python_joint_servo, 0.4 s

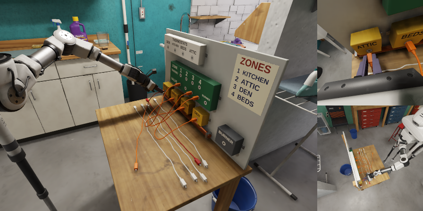R joints -63 106 127 86 129 11 -68, 905 283 96, 78 3 -63, 2 -100 -2, 13. Torso joints 607. Base. Camera 494 -615 585, 34 78 -52, 91 -40 0
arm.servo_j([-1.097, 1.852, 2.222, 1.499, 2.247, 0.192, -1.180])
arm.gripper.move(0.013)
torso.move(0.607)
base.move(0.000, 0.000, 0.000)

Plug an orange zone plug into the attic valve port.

arm.servo_j([-1.040, 1.859, 2.266, 1.437, 2.189, 0.158, -1.165])
arm.gripper.move(0.000)
